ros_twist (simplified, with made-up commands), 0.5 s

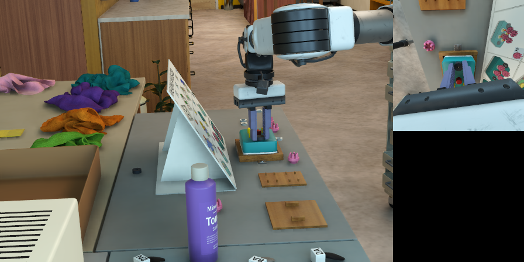R 532 -247 60, 0 0 -100, 100 -3 0, 19. Base. Camera 1008 1079 497, -23 -93 -29, -97 25 -4

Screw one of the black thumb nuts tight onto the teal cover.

twist: {linear: {x: 0.000, y: 0.000, z: -0.002}, angular: {x: 0.00, y: 0.00, z: 1.35}}
gripper: {position: 0.034}
cmd_vel: {linear: {x: 0.000, y: 0.000}, angular: {z: 0.000}}
